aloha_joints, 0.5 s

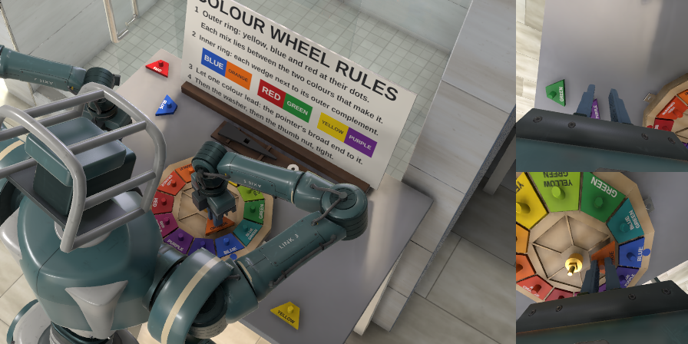R joints 96 24 -102 122 -87 82 -62, 313 -58 53, -4 -7 -100, -36 -93 8, 12. L joints 115 68 -123 131 -90 77 -110, 335 268 60, 0 1 -100, 17 -99 0, 27. Torso joints 357. Base. Camera -296 -528 1401, 47 28 -83, 56 -83 4
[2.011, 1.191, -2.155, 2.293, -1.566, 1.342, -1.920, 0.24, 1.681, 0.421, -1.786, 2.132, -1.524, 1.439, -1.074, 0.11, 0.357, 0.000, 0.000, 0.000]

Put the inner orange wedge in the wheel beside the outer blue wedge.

[2.011, 1.191, -2.155, 2.292, -1.566, 1.342, -1.920, 0.24, 1.664, 0.421, -1.800, 2.125, -1.547, 1.428, -1.080, 0.07, 0.357, 0.000, 0.000, 0.000]
